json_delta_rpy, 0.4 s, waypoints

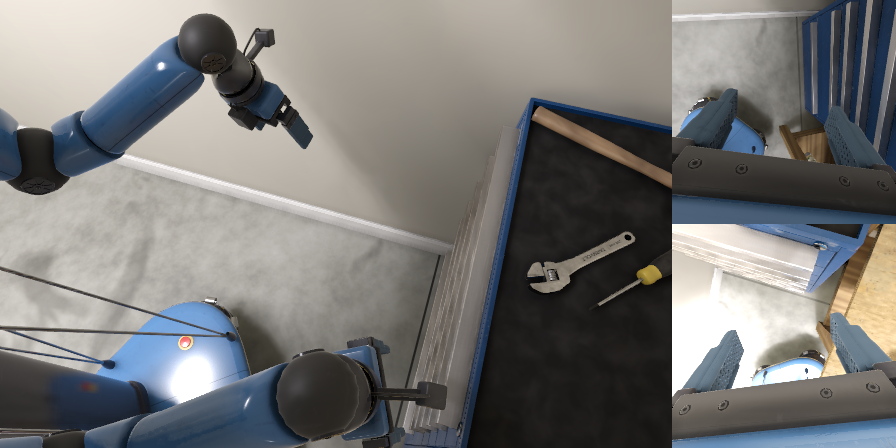R 545 -257 1046, 33 -2 -94, -21 -98 -5, 94. L 545 206 1046, 30 -2 -95, 57 -80 20, 94. Camera 493 -302 1700, 11 42 -90, 94 -35 -5

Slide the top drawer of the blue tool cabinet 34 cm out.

{"right": {"position": {"x": 15.8, "y": -0.5, "z": 10.0}}, "left": {"position": {"x": 8.9, "y": -19.3, "z": 10.0}, "rotation": {"roll": -2.5, "pitch": -2.1, "yaw": 0.5}, "grip": 0.57}}
